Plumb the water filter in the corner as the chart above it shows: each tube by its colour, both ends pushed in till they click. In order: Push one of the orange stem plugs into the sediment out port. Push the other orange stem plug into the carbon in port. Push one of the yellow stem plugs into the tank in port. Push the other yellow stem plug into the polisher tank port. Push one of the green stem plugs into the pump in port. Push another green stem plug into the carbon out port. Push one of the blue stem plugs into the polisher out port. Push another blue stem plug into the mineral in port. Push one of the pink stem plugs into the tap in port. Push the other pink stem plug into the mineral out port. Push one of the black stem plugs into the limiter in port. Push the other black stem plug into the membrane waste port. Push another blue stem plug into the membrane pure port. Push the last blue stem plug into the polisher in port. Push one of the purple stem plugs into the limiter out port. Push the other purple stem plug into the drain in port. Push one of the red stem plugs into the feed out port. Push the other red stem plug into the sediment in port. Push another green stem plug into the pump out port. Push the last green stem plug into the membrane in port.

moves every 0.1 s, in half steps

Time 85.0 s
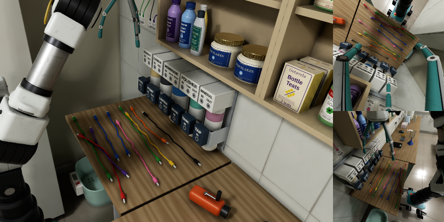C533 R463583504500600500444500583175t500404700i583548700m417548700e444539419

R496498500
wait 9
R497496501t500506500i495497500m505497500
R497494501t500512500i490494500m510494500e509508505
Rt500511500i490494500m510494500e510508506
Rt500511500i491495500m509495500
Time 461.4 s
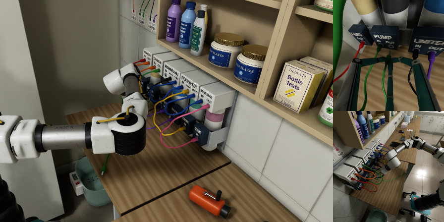C533 R482670528535568564539552424008t500485698i507506697m500507694e477614395

R507498511500502500500
hold
hold
hold
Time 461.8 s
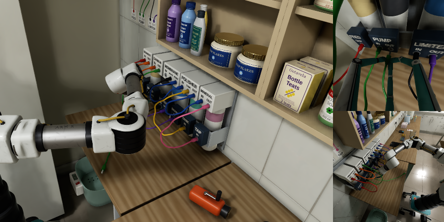C533 R483670529535568564539552424008t500485698i507506697m500507694e477615396

hold
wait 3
R500496504499502502500
R504494509499504502500
R509494512
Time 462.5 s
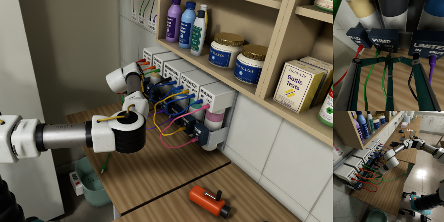C533 R484670530535569563537552423008t500485698i507506697m500507694e477615397

R511496513
R510496510
R508498509
R505498507
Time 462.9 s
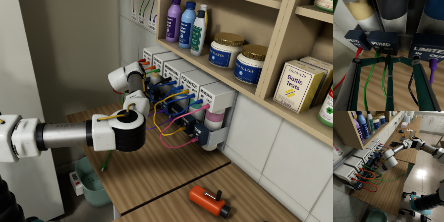C533 R485670531535569563537552423008t500485698i507506697m500507694e476615398

R504498505t500524491i477485488
Rt500527490i473482486m519482489
Rt500531488i469480483m523479486
Rt500534485i466478479m527477483
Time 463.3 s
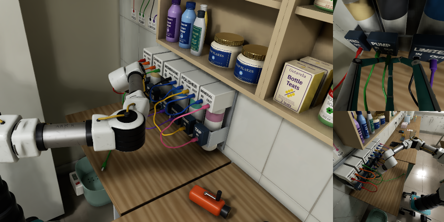C533 R486670532535569563537552423008t500486698i507506697m500508694e476615398

hold
R505498503
R508498507
R513498510e499496502
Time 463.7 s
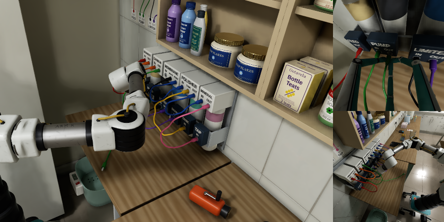C533 R486670532535569563537552423008t500486698i507507697m500508694e476615398

R518498513
R520498514
R524498514
R526498515i466477479
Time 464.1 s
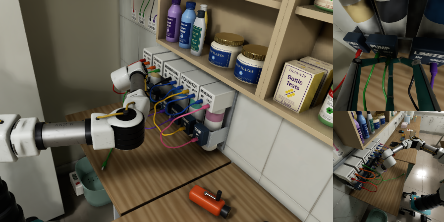C533 R488670533535569563537552423008t500487697i506507697m500508694e476614400

R526498515
R517500507
R508500502
R501500498
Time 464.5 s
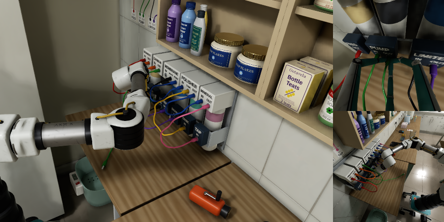C533 R488670533535569563537552423008t500487697i506507697m500508694e476614400

R496500495500502500500
R494500494
hold
R495498497
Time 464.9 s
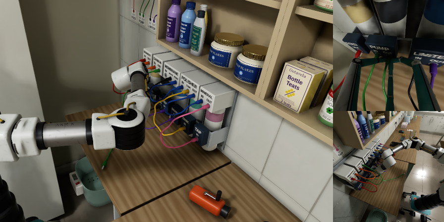C533 R488670533535569563537552423008t500486697i507506697m501508694e476614399

R495498497
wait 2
Rt500517494i481488491m513488493
Rt500500499i499500500m500500501
R494498499t500499500i501501500m499500500
Rt500499500i501501500m499501500
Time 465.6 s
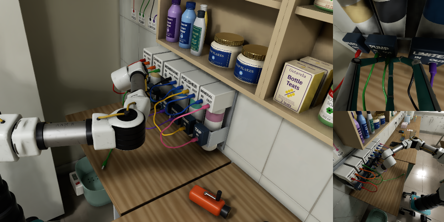C533 R488670533535569563536552423012t500484698i510507698m500509695e476614399

Ri500501499m498501499
Rt500499500i501501500m498501500
Rt500498500i501501500m498500500
Ri501501500m498500500
Rt500500499m499500500
Rt500502500
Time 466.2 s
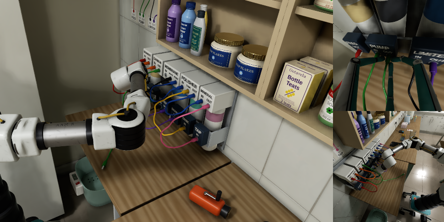C533 R487670533535569563537552423015t500483698i511509698m497510694e476614399

Rt500502500
R495496497
R486488488
R476476474
R452470459
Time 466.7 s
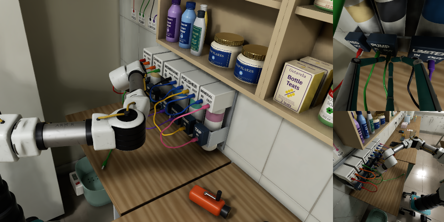C533 R486668530535569563537552423015t500483698i511509698m497510694e476613398

R422474443t500499500i503501500m494501501
R396484433t500497501i505501501m490501503e504480461
R381488427t500497501i505501501m489501504
R383490430497506505500t500496501i504501501m492500503
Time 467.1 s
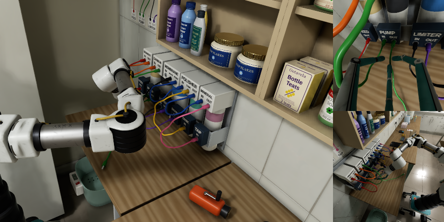C533 R470665520535569563537552423025t500481699i516510699m486511698e477610392

R397492438492516514500t500497501m495500502
R416494449487526523500t500497501m497500501
R433494457484532528500t500498501m498500501
R448494458483536529500t500500501i501500501
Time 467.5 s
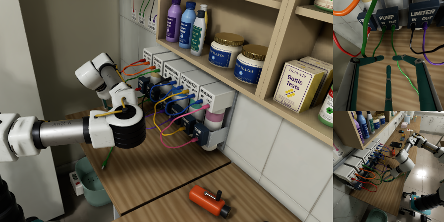C533 R457665511534576555520551416030t500477700i518511699m482511699e476608394

R457498459483538529500t500501500
R466500459484538528500
R470502460482540527500e496490523
R477502459483540525500e494486518
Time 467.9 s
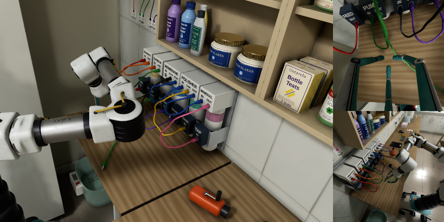C533 R452666504532586541494545411030t500478700i519511700m482511700e476606399

R483502458483542522500e496488514
R487504458483542522500
R488506456482544520500
R493508457482544520500
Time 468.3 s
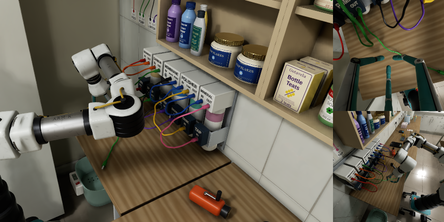C533 R450668496529592525468534412030t500478700i519511700m482511700e475605402

R493508457481544517500
R494508458479544516500
R493508459480544514500
R494506466482538511500
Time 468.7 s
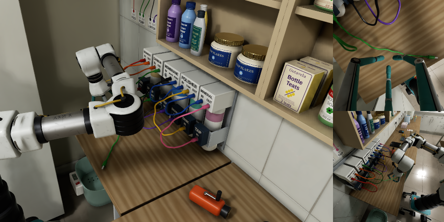C533 R449669488524597509445522419030t500478700i519511700m482511700e474605404

hold
hold
hold
R497498498500502500500
